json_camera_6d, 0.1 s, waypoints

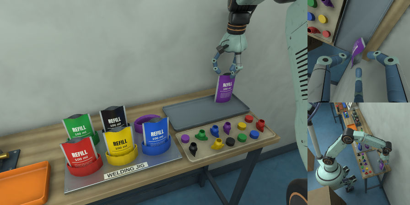R 286 -121 770, 4 80 60, -26 -57 78, 49, tips 0 -32 147, 28 16 147, -29 16 147. Camera 523, -4 -79 -61
{"arm": {"position": [0.286, -0.121, 0.770], "rotation": [-0.966, 0.188, -0.178, -0.255, -0.572, 0.780], "gripper": 0.049, "thumb": [0.000, -0.032, 0.147], "index": [0.028, 0.016, 0.147], "middle": [-0.029, 0.016, 0.147]}}

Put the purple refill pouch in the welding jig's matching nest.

{"arm": {"position": [0.286, -0.104, 0.784], "rotation": [-0.963, 0.193, -0.185, -0.264, -0.571, 0.778], "gripper": 0.035, "thumb": [0.000, -0.025, 0.147], "index": [0.021, 0.012, 0.147], "middle": [-0.023, 0.013, 0.147]}}
